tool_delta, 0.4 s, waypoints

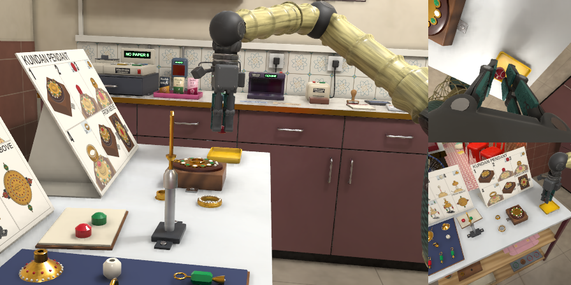R 28 202 1149, -1 100 -2, -13 1 99, 21. Camera 1152, 1 21 98, 100 -4 0

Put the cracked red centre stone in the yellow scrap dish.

R485535543499499500495
